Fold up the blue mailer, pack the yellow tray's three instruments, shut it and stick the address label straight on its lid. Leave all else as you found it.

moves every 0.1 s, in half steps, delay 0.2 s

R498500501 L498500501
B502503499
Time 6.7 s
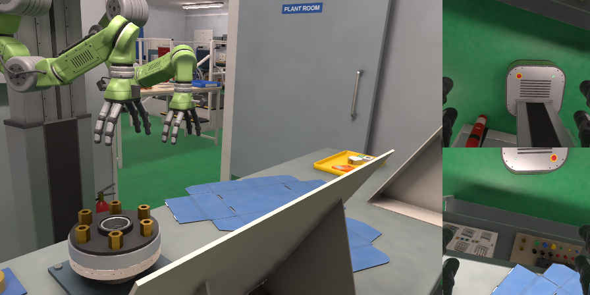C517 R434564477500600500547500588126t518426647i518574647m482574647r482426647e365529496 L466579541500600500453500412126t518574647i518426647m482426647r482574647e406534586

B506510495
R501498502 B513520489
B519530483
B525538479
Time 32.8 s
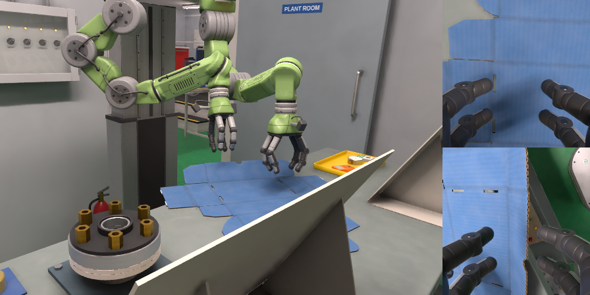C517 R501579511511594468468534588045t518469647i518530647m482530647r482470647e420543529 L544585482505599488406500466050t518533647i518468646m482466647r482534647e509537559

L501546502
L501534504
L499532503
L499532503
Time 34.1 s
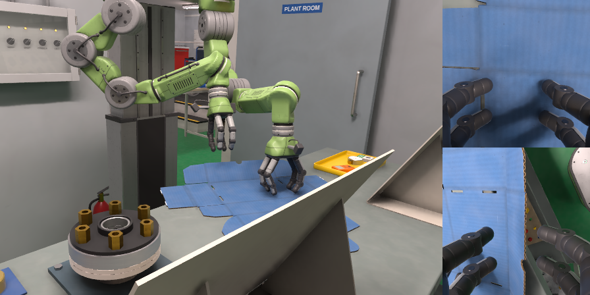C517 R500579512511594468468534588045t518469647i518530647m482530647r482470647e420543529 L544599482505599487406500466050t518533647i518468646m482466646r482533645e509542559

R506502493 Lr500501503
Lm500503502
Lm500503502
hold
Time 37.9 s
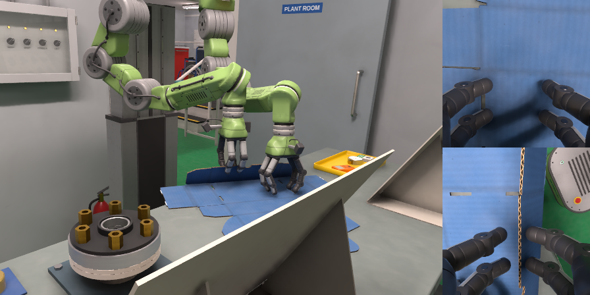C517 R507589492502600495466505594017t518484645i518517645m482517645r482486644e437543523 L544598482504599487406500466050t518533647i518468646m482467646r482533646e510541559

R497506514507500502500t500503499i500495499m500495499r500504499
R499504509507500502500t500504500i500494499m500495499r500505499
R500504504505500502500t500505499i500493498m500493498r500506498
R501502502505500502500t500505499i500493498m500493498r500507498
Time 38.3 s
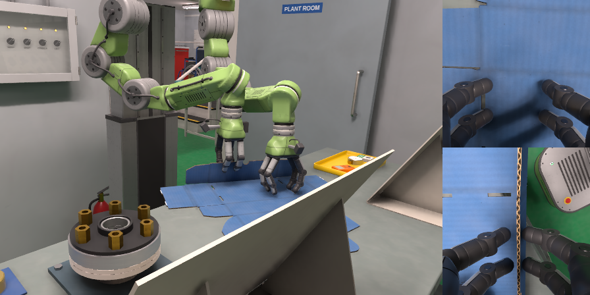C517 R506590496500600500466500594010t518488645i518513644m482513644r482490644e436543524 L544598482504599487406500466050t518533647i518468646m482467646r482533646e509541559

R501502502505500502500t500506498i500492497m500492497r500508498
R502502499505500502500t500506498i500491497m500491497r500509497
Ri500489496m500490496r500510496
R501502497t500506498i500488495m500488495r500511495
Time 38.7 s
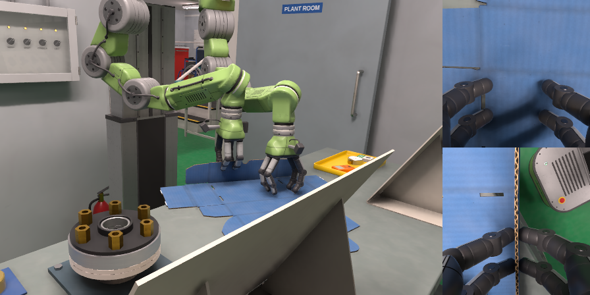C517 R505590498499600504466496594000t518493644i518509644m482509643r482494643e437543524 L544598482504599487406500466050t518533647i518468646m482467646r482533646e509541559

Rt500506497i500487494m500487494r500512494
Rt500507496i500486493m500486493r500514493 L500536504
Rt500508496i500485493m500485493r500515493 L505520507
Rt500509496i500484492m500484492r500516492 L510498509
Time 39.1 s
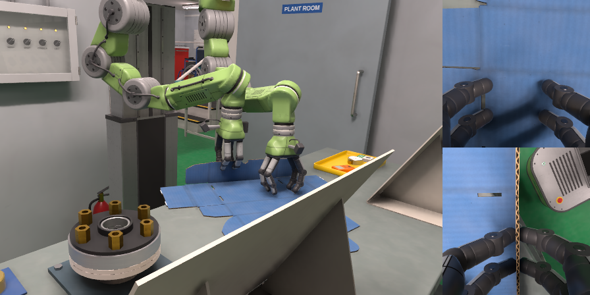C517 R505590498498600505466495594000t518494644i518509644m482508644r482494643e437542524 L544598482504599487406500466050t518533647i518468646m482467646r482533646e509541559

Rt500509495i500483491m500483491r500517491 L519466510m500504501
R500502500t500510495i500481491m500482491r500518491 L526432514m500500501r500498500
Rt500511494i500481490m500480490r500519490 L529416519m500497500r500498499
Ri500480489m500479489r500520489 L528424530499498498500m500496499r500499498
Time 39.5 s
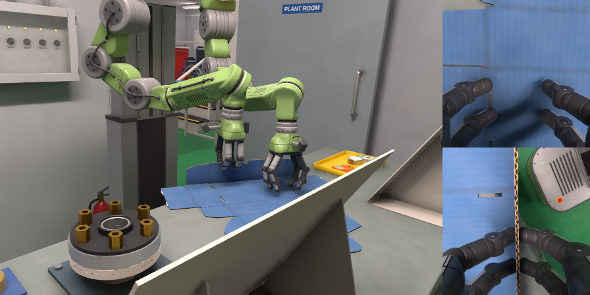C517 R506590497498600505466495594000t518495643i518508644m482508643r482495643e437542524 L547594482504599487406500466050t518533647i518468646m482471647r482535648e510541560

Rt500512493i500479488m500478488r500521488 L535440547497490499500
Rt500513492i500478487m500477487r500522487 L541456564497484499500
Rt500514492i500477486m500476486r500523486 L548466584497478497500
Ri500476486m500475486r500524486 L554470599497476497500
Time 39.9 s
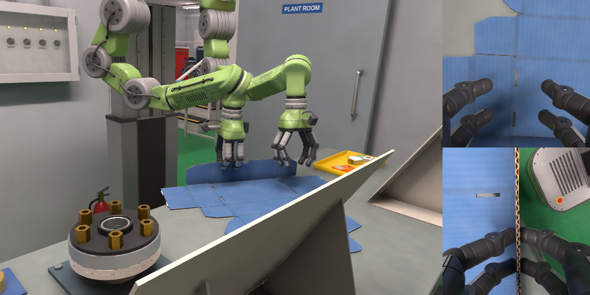C517 R505590498498600505466495594000t518495643i518508644m482508643r482495643e437542524 L553580490506599485407500462050t518533647i518468646m482468647r482533647e512537562

Rt500515492i500475485m500474485r500525485 L558472609497474497500
Rt500516491i500474484m500473484r500526484 L558472609497474497500
Ri500473483m500472483r500527483 L559472608497472497500
Rt500517490i500472483m500472482 L559472606497474497500
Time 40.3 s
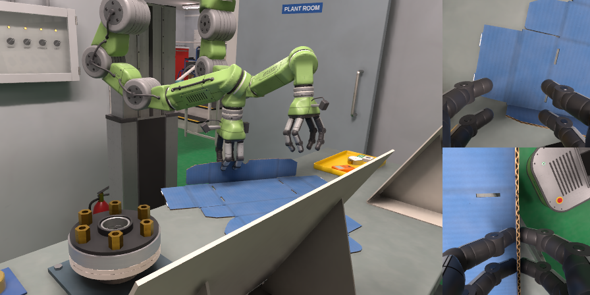C517 R505590498498600505466495594000t518495643i518508643m482508643r482495643e437542524 L565574510511598483415500447050t518533647i518468646m482467647r482533646e512538574

L555472603497474497500
L551474598497476497500
L543480580499480496500
L530486557499486498500
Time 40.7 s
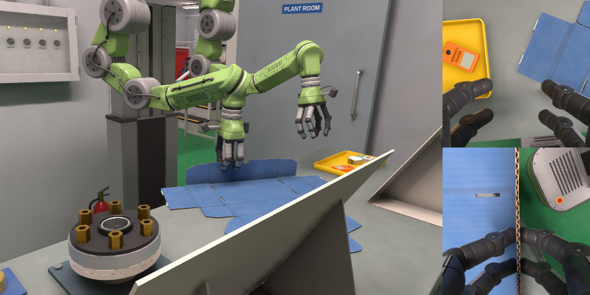C517 R505590498498600505466495594000t518495643i518508643m482508643r482495643e437542524 L577568531516597482426500433050t518533647i518468646m482467647r482533646e511538585

L516492530499492498500
hold
hold
L498498501
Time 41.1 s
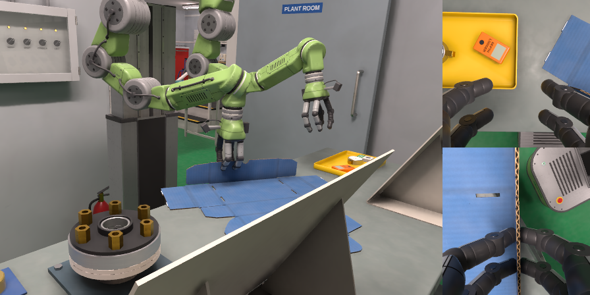C517 R505590498498600505466495594000t518495643i518508643m482508643r482495643e437542524 L582565541519596481432499427050t518533647i518468646m482467647r482533646e511538589

R496502501 L498498501
R485500510500502500500
R471498519500504500500 L498500501
R472498528500512500500
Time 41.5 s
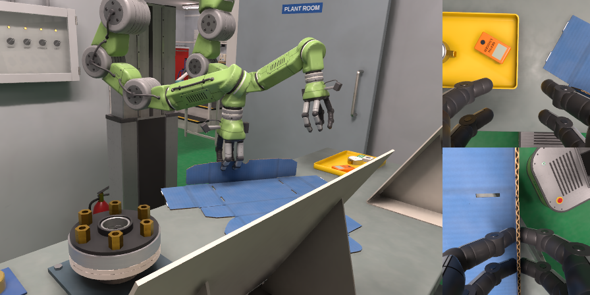C517 R505590498498600505466495594000t518495643i518508643m482508643r482495643e437542524 L582565541519596482432500427050t518533647i518468646m482467647r482533646e511538589

R486496531500522500500
R509498535500534500500
R528498536500546500500
R544500533502552499500
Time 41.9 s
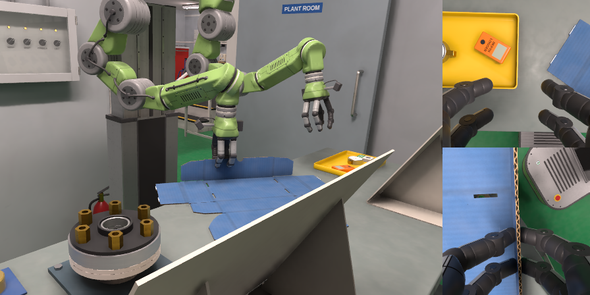C517 R501590503499600504477496597000t518495643i518507643m482508643r482495643e431543526 L582565541519596482432500427050t518533647i518468646m482467647r482533646e511538589

R552500525502552499500
R556498518502552499500
R558498513502554499500
R560498506501554497500e556502490
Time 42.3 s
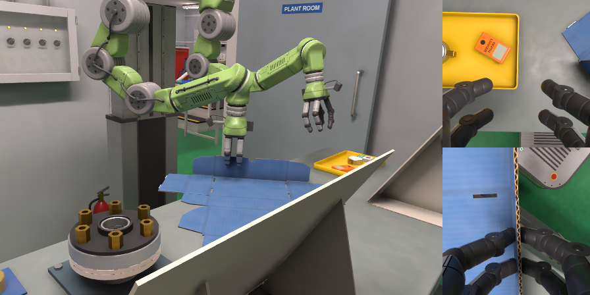C517 R511590509500600505513495599000t518495643i518507643m482508643r482496643e437546525 L583565541519597482432500427050t518533647i518468646m482467647r482533646e511538589

R561498499499554498500e554498491
R560498490499552498500
R561498486499552498500
R559498480501552497500
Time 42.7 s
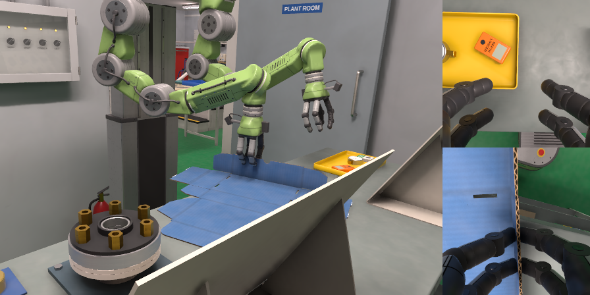C517 R524590510502600504549496587000t518495643i518507644m482508643r482495643e448547524 L582565541519596482432500427050t518533647i518468646m482467647r482533646e511538589

R557498475501554497500
R552498468499554498500
R548498463499552498500
R546498457499552498500
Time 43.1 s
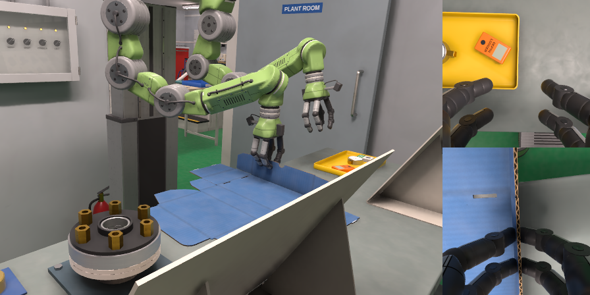C517 R537590506503600503577496563000t518495643i518507643m482508643r482496643e460546521 L583565541519596482432500427050t518533647i518468646m482467647r482533646e511538589

R542498452501552497500
R536498448499554498500
R531500446499554496500
R528498443499554496500
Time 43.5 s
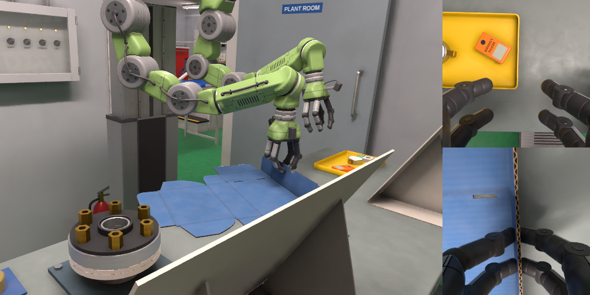C517 R547590497504600502595496531000t518495643i518507644m482508643r482496643e470543517 L582565541519596482432500427050t518533647i518468646m482467647r482533646e511538589

R523498440499552498500
R515498437499552498500
R510500436499552498500
R503500435499552498500
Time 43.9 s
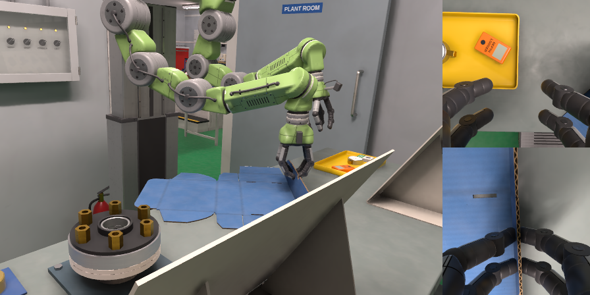C517 R553590485504600500600496493000t518495643i518507643m482508643r482496643e477540511 L582565541519596482432500427050t518533647i518468646m482467647r482533646e511538589

R497498435499552498500
R493498441499550498500
R491500446497546499500
R486502452497540499500
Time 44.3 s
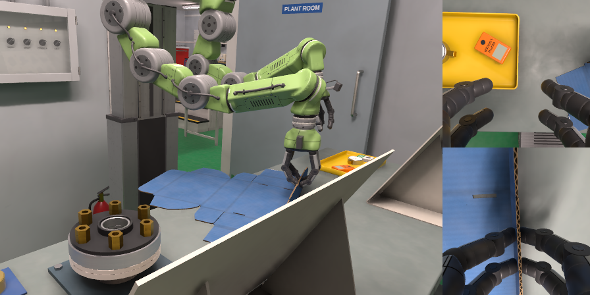C517 R554590472504600498590496457000t518495643i518508644m482508643r482495643e481537505 L583565541519596482432500427050t518533647i518468646m482467647r482533646e511538589

R487502458499536498500
R490502472499524498500m500470481
hold
hold
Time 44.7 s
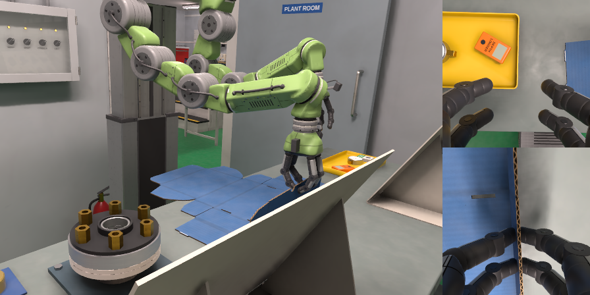C517 R552590462504600497575495434000t518495643i518507644m482508644r482496643e481535500 L582565541519596482432500427050t518533647i518468646m482467647r482533646e511538589

hold
R498502501t500515492i500475485m500473484r500523486
R499502498t500510495i500482491m500481490r500516492
R499500498500498500500t500504498i500494497m500493497r500506497
R499500498t500499500i500500499m500500499r500499500
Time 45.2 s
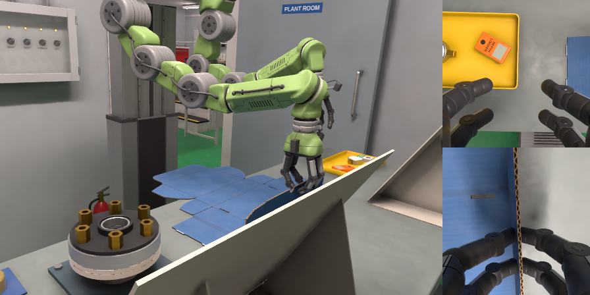C517 R552590462504600497574495433000t518495643i518508644m482508644r482496643e481535499 L582565541519596482432500427050t518533647i518468646m482467647r482533646e511538589

R501500497500498500500t500499500i500501500m500501500
R501500497500498500500i500499500m500499500
R500498500i500499500m500499500
R500496500500498500500t500497500i500501499m500501499r500498500
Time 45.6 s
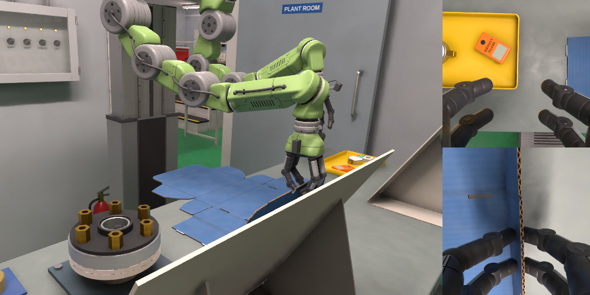C517 R553590461504600497575495434001t518493644i518510644m482511644r482494643e482534499 L583565541519597482432500427050t518533647i518468646m482467647r482533646e511538589

R500496500500496500500t500490501i500507500m500507500r500490502
R501496497t500493502i500506501m500506501
Rt500490502i500510502m500510502r500488503
R501496497t500494502i500506502m500505502r500493502
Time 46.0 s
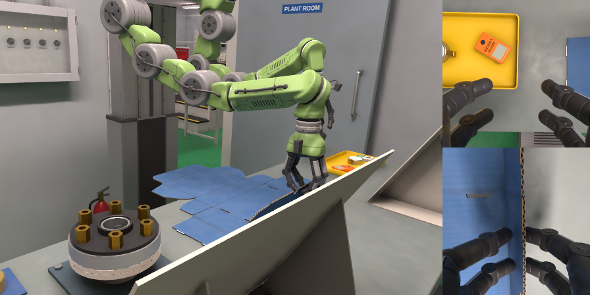C517 R554590461504600497576495435011t518487644i518514644m482514644r482489644e483533498 L582565541519596482432500427050t518533647i518468646m482467647r482533646e511538589

R500496500499498498500t500492501i500507501m500507501r500491501
R500494500t500496501i500503501m500503501r500496501
R501480497t500495500i500505500m500504500r500495500
R502464495m500503500
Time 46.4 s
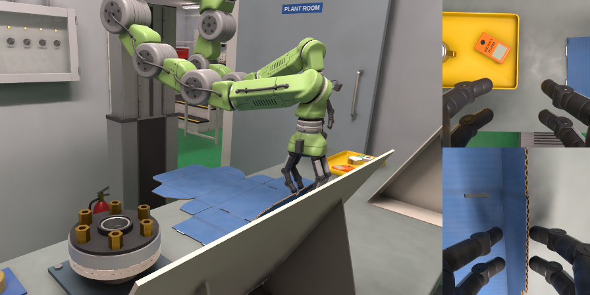C517 R554590460504600497577495436028t518478647i518522646m482522646r482478646e483532498 L582565541519596482432500427050t518533647i518468646m482467647r482533646e511538589

R504456494r500497500
R501458497500498500500 L497498499t500502500i500497500m500497500r500502500
R489464504496490500500 L495498487
R471470515492480496500 L491498471499500496500t500502500i500497500r500502500
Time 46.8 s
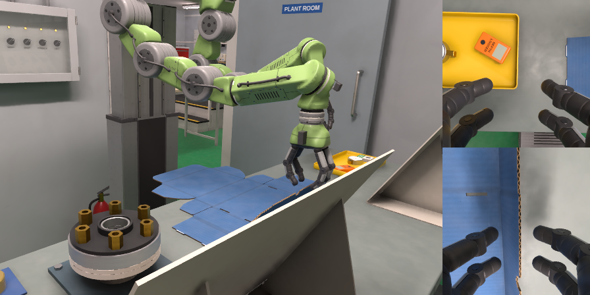C517 R555583459504600497577494436036t518474646i518526646m482526646r482475646e484530497 L582565541519596482432500427050t518533647i518467646m482467647r482533646e511538589

R450468527486468492500 L486498452496500495500t500504500i500496500m500497500r500504500
R434460535483456489500 L482496434493500494500t500503500i500497500r500503500
R424462548478448491500 L479496420493500492500t500505500i500495500m500495500r500505500
R423466556472444493500 L477496410492500490500t500502500i500497500m500497500r500503500
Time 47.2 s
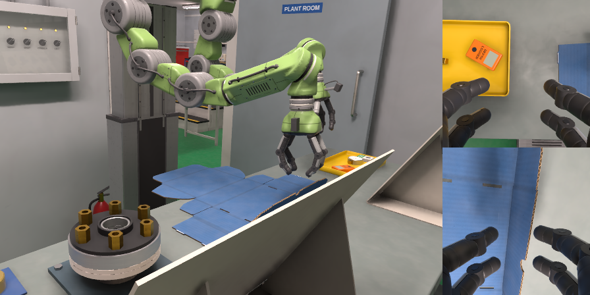C517 R549576462510599490586487451036t518474646i518526646m482526646r482474646e479534501 L581566534521596481432500427057t518537647i518463646m482464647r482536646e511539587

R425482568463444499500e408544573 L478496406490500491500t500505500i500495500m500495500r500505500
R427494578456448503500 L477498404490500491500t500502500i500497500m500497500r500503500
R430504586452452507500 L478498406490500491500t500505500i500495500m500495500r500505500
R430510588452452507500 L478498406490500491500t500502500i500498500m500497500r500503500
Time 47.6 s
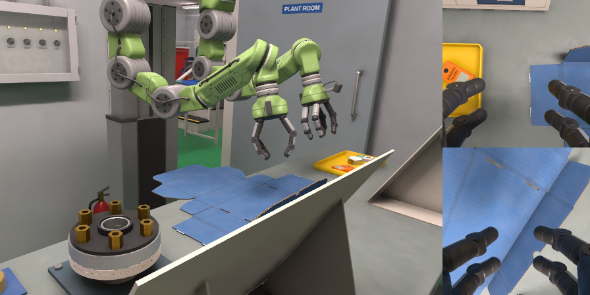C517 R534570474521594474597476491036t518474646i518526646m482526646r482474646e460546513 L577565515526593476432500426066t518541647i518459646m482459647r482541646e512540580

R430510588452450507500 L478496406490500491500t500506500i500495500m500494500r500506500
R430510586451452505500 L478498406490502491500t500502500i500497500m500497500r500502500
R433510583453454505500 L479498414490502491500t500506500i500494500m500494500r500506500
R438508574457458505500 L483498425490500491500t500502500i500497500m500498500r500502500
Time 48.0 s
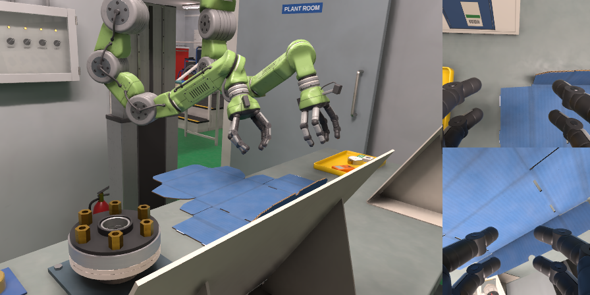C517 R521571491531582453593483532036t518474646i518526646m482526646r482474646e437555527 L573565495532590471432500426076t518546647i518455647m482454647r482546646e512540572

R453506556467468504500 L487498441t500506500i500494500m500494500r500506500
R468504540477478502500 L489498459494500496500t500504500m500496500
R483504523488488502500 L495498481
hold
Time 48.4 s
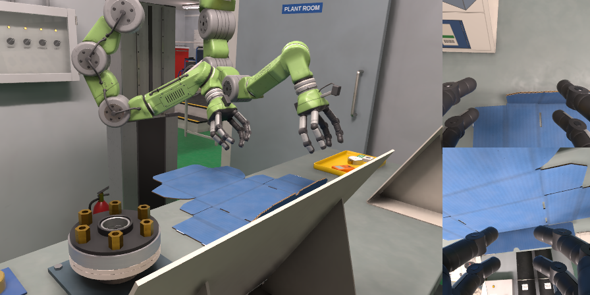C517 R510572504543569442582497557036t518474646i518526646m482526646r482474646e414557528 L570565481536587467432501426086t518551647i518449647m482449647r482551647e512539564

L501498502
R499500503500500500500
hold
B495494501
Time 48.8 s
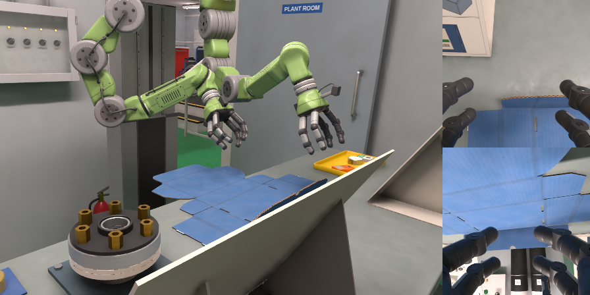C517 R508572506545567441580500560036t518474646i518526646m482526646r482474646e410557526 L570565479537587466432500427090t518553647i518447647m482448647r482553647e512539562

B487484503
B477472506
B469463507
B463455508
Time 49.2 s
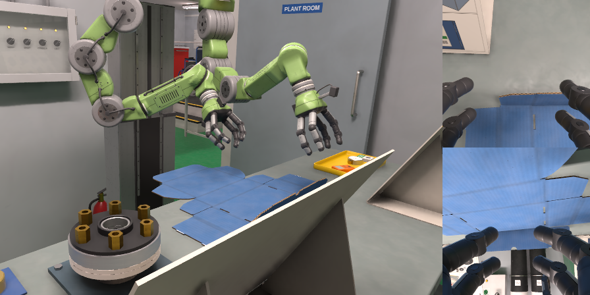C517 R505573506544567441579501561036t518474646i518526646m482526646r482474646e407557526 L567565479536587466433499426090t518553647i518447647m482448647r482553647e509539562

B460451509
B460451510
B463454509
B468460508
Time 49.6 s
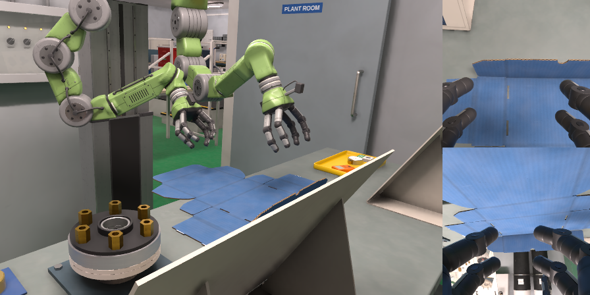C517 R481572504547567442578500563036t518474646i518526646m482526646r482474646e385557522 L543564479538586467434500425090t518553647i518447647m482448647r482553647e487539561

B475469506
B483480504
hold
R508500504
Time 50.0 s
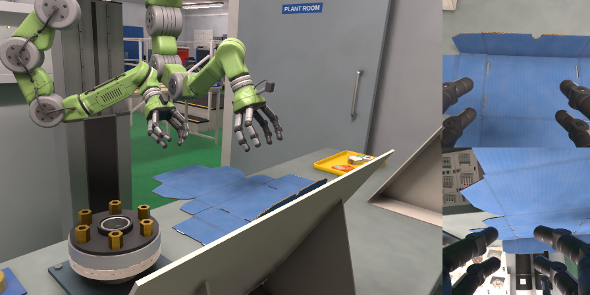C517 R463572501548567443577500564036t518474646i518526646m482526646r482474646e366557517 L526564477539586468436500423090t518553647i518447647m482448647r482553647e466539558

hold
hold
hold
hold
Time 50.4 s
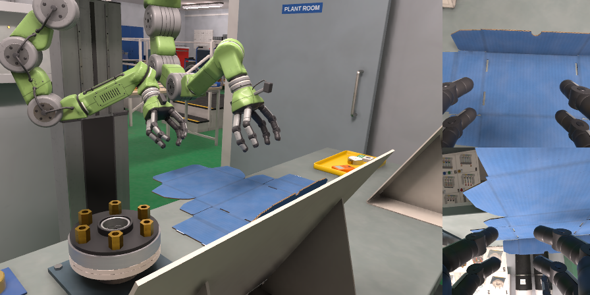C517 R464573502548567443576500564036t518474646i518526646m482526646r482474646e364557517 L527565478538587468436500423090t518553647i518447647m482448647r482553647e463539558

hold
hold
hold
hold
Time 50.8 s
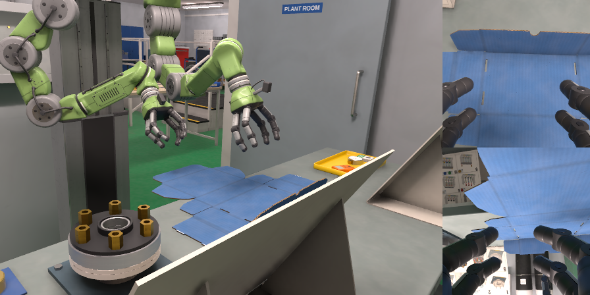C517 R462572501548567443577500564036t518474646i518526646m482526646r482474646e363557517 L525564478539586468436500423090t518553647i518447647m482448647r482553647e463539558

hold
Rt500503501i500499501m500499501r500501501
Rt500519502i500495503m500495503r500505503
Rt500540499i500489508m500495508r500505508
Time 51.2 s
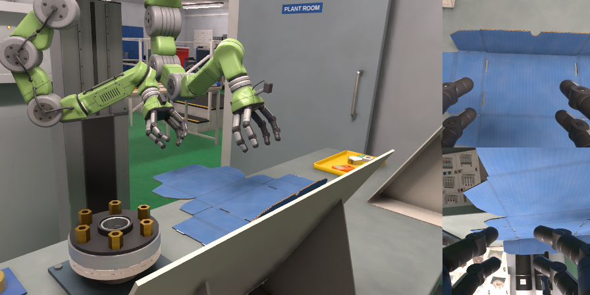C517 R463573501548567443577500564036t518474646i518526646m482526647r482474647e363557517 L526565478538587468436500423090t518553647i518447647m482448647r482553647e463539558

Rt500555488i500487507m500487507r500513507
Rt500548480i500488504m500487505r500513505
Rt500528484i500488501m500490501r500510501
Ri500479498m500495500r500505500
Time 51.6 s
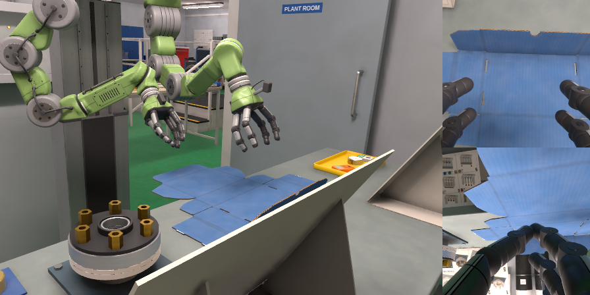C517 R463572501548567443577500564000t518516647i518525656m482519655r482481655e363557517 L526564478539587468436500423090t518553647i518447647m482448647r482553647e463539558

Rt499510492i500485499m500497499r500503499
Rt495506494i500474489m500488490r500512490
Rt488493499i500476474m500490476r500510476
Rt485482501i500480458m500500461r500500461
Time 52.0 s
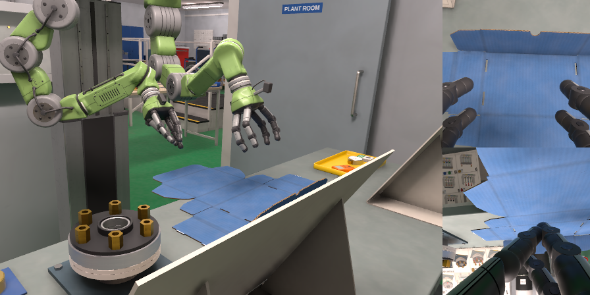C517 R463572501548567443577500564000t518520645i518529658m482511655r482489655e363557517 L526565478538587468436500423090t518553647i518447647m482448647r482553647e463539558

Rt487478502i500489458m500505462r500495462
Rt495490500i500499472m500505477r500495477
Rt497495499i500505493m500502489r500498489
Rt499499500i500502497m500502496r500498496
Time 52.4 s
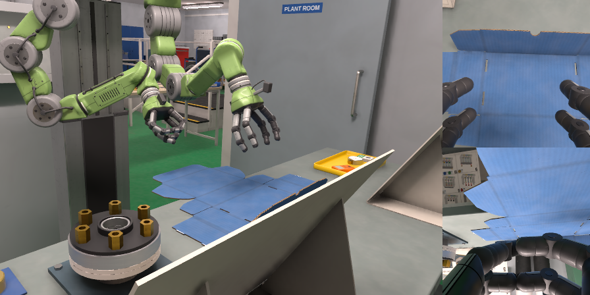C517 R463572501548567443577500564000t502501646i518509615m482508615r482492615e363557517 L526565478538587468436500423090t518553647i518447647m482448647r482553647e463539558

hold
R495504510499500498500i500499497 L499502498t500503500i500497500m500497500r500503500
R491512522497500497500t500499501 L502508495499500498500
R483526540494500496500t500501500 L507516489t500503500i500497500m500496500r500504500
